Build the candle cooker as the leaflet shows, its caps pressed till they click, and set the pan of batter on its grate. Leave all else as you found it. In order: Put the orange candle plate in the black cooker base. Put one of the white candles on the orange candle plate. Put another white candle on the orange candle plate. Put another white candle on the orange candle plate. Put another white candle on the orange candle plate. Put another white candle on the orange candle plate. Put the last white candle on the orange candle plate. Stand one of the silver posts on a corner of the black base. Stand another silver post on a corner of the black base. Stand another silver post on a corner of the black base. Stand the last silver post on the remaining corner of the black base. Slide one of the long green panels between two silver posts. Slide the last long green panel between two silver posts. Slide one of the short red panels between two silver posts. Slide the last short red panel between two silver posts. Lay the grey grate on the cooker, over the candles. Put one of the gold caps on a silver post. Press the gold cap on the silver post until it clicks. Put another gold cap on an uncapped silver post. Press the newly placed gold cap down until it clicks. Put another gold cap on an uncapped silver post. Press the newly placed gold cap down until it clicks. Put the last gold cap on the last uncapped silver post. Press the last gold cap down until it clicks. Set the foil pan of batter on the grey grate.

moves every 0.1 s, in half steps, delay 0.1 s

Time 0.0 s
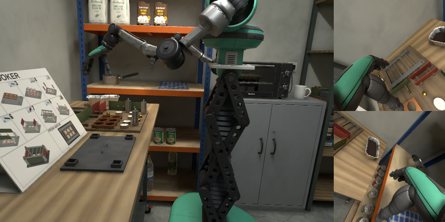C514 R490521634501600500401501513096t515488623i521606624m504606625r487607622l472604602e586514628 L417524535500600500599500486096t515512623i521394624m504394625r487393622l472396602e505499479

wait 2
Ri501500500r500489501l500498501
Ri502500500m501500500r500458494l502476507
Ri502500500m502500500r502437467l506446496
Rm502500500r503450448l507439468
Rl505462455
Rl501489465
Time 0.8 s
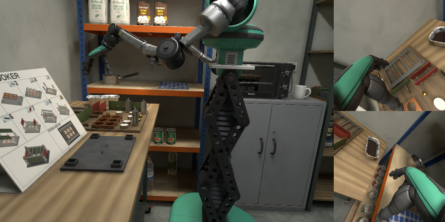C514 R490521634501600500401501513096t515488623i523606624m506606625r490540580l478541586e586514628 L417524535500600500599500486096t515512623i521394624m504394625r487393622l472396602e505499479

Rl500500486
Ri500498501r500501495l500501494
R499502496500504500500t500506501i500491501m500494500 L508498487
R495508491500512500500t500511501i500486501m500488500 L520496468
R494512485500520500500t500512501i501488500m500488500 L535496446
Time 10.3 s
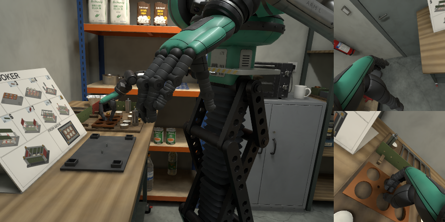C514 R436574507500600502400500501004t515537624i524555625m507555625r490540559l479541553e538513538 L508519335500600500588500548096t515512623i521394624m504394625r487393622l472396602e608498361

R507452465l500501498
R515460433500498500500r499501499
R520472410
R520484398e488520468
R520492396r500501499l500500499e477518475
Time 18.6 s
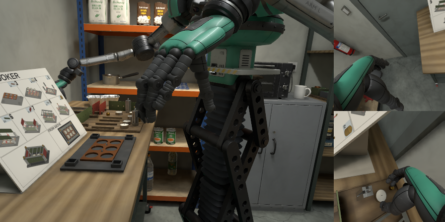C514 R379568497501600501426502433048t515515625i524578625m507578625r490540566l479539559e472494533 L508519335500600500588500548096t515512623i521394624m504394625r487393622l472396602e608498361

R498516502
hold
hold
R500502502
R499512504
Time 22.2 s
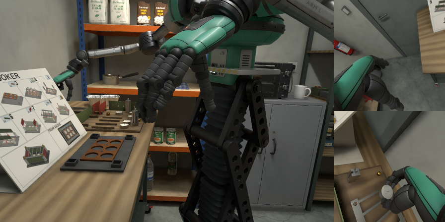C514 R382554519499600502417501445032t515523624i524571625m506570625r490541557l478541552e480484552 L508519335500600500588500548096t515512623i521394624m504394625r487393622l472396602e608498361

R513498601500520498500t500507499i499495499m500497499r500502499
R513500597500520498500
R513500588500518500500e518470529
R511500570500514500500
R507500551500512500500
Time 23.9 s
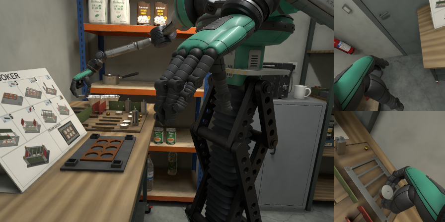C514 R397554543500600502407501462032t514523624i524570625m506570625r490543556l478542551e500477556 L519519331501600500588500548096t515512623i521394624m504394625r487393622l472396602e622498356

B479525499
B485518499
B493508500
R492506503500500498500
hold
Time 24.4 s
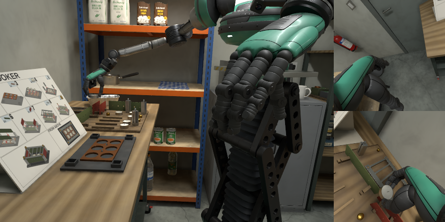C514 R411553538499600502407500463032t514523624i524570625m506570625r490543556l478542551e510477553 L532519326500600500588500548096t515512623i521394624m504394625r487393622l472396602e632498352

hold
hold
hold
hold
hold
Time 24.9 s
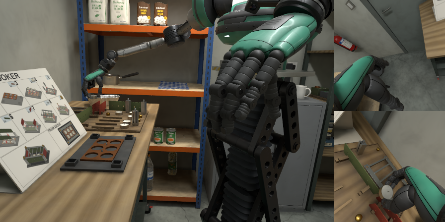C514 R410553539500600502407501462032t514523624i524570625m506570625r490543556l478542551e510477553 L531519326500600500588500548096t515512623i521394624m504394625r487393622l472396602e631498352

hold
R505502480
R514500455500502500500
R525498431500504500500
R531496415500504500500t501509498
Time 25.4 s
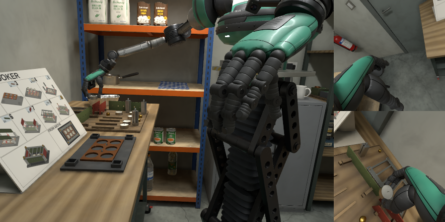C514 R412554533500600502407501463032t514523624i524570625m506570625r490543556l478542551e511473555 L531519327500600500588500548096t515512623i521394624m504394625r487393622l472396602e631498352

R535498404500504500500t502510498
R533500400500506500500t502511498i499494499m500496499
R531500399
R531500401500504500500t501511498
R533498402500506500500
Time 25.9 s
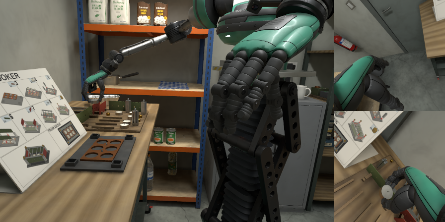C514 R421553506500600503406501466032t515523624i523571626m506570625r490543556l478542551e511476554 L531519326500600500588500548096t515512623i521394624m504394625r487393622l472396602e631498352

R533498400
R533496400500504500500
R534498398500504500500
R531500399500504500500
R531500399500504500500
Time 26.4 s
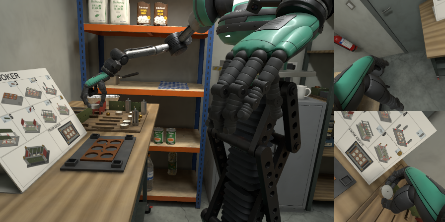C514 R430553479500600503404501471032t515523624i523571626m506570625r490543556l478542551e511491544 L531519326500600500588500548096t515512623i521394624m504394625r487393622l472396602e631498352

R533498400498504502500t500509499
R533500400498504502500t500508499i500494499m500497499
R533506400500504500500t500509498
R533514400500506500500t500508498i500495499
R531524401
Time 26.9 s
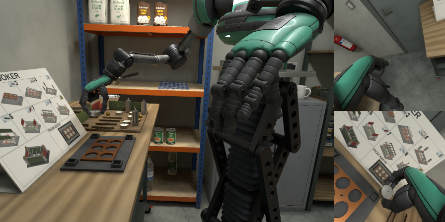C514 R439554452499600502403500475032t514523624i524570626m506570625r490543556l478542551e510506526 L531519326500600500588500548096t515512623i521394624m504394625r487393622l472396602e631498352

R530536407500504500500t501508499
R524552425
R518564444500502500500
R510562469t502509498i499495499
R506550489t502510498i499494499m500496499
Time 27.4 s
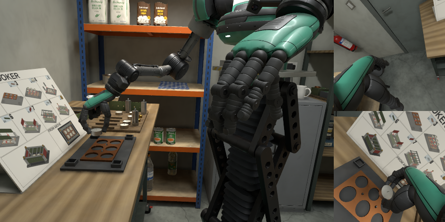C514 R446567431500600503403500477032t514523625i524570626m506570625r490543556l478542551e512513510 L531519326500600500588500548096t515512623i521394624m504394625r487393622l472396602e631498352

R502528500t502512498
R500510502t501511498
hold
Ri499493498
hold
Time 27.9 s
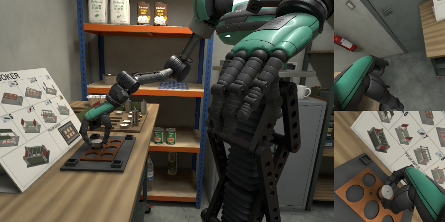C514 R446572431499600502403500477032t515524625i524571626m506570625r490543556l478542551e513514509 L531519326500600500588500548096t515512623i521394624m504394625r487393622l472396602e631498352

R502502500
R502508500
R502510500
R500510500
R500510500
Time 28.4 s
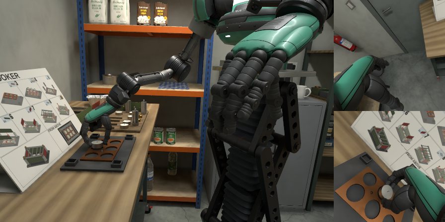C514 R446574431499600502403500477032t515523625i524570625m506570625r490543556l478542551e514514509 L531519326500600500588500548096t515512623i521394624m504394625r487393622l472396602e631498352

R500508500
R500502500500502502500
R500500500
R500500500500500500500
hold
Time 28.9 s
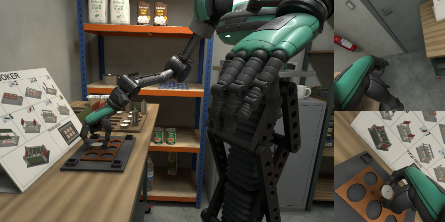C514 R446576431499600502402499478032t514523625i524570625m506570625r490543556l478542551e514515508 L531519326500600500588500548096t515512623i521394624m504394625r487393622l472396602e631498352

hold
Rt501508498i499495499m500497499
Rt500503500i500498500m500499500
Rt500499500i500501500m500501500
Rt500499500i500501500m500502500
Rt500499500i500502500m500502500
Rt500498500i500503500m500503500
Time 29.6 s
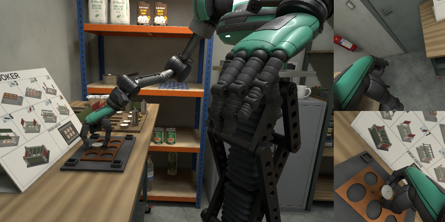C514 R446576431499600502403500478035t514521625i524572625m506571625r490543556l478542551e514514508 L531519326500600500588500548096t515512623i521394624m504394625r487393622l472396602e631498352

Rt500494500i500505500m500505500r500499501l500499501
Rt501494500i500505500m500506500r500497503l500498504
Rr500498506l500499503
Rl501499505
Rr500500503
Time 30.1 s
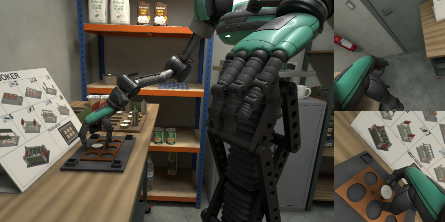C514 R446576431499600502403500478048t515516625i524578625m506578625r490540561l478540554e514514508 L531519326500600500588500548096t515512623i521394624m504394625r487393622l472396602e631498352

Rr500500502l501499504
Rr500500502l500500502
Rr500500502l500500502
Rr500500502
Rr500500502
hold
R500496502
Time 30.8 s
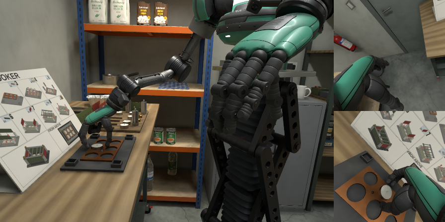C514 R446576431499600502403500478048t515515625i524578625m506578625r490540566l479539560e514514508 L531519326500600500588500548096t515512623i521394624m504394625r487393622l472396602e631498352

R503482508500502500500
R505468523500504500500
R511472552500508500500e505488551
R516482581500512500500
R517492599500516498500
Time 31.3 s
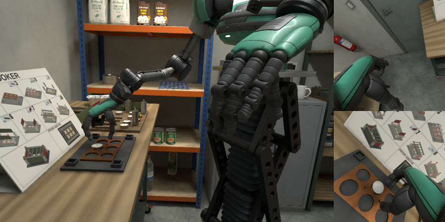C514 R448570441499600502401499483048t515515625i524578625m506578625r490540566l479539560e516512518 L531519326500600500588500548096t515512623i521394624m504394625r487393622l472396602e631498352

R519496603500518498500
R521498604500518500500
R521498604500516500500
R519500603500516498500
R519500603500518498500e525450570
